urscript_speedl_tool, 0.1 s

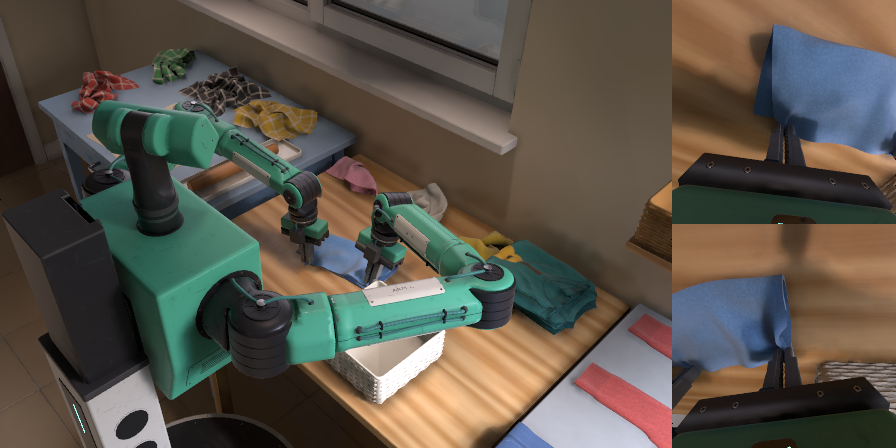R 82 1088 1154, -22 97 -10, 76 11 -64, 4. L -74 1098 1246, 3 100 -2, 86 -4 -50, 4. Base. Camera 1114, 0 62 78, 100 0 0

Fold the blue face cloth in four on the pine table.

speedl(in_tool([-0.004, 0.002, -0.007, 0.00, 0.00, 0.00]), a=5) # right
rq_move(248) # right
speedl(in_tool([0.005, -0.001, -0.020, 0.00, 0.00, 0.00]), a=5) # left
rq_move(243) # left
set_base([0.000, 0.000, 0.00])
